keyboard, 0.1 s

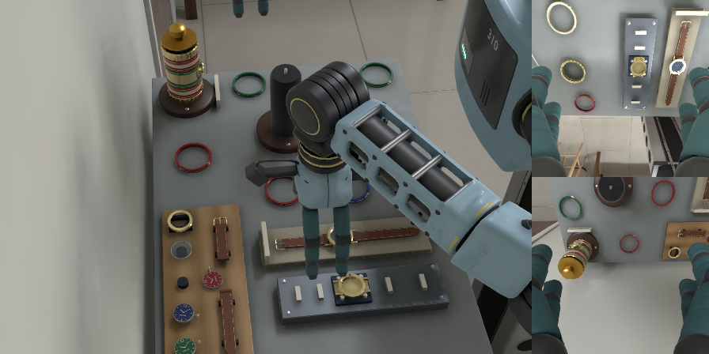R -39 694 967, 0 100 -1, 10 -1 -100, 112, tips 19 -66 131, 19 66 131, -19 66 131, -19 -66 131. L 57 784 569, 0 100 -1, -10 1 99, 112, tips 19 66 131, 19 -66 131, -19 -66 131, -19 66 131. Base. Camera 1057, -1 77 64, 100 2 0

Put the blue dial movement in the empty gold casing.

R> a1 s3 L> f1 s3 B 0 1 0.0
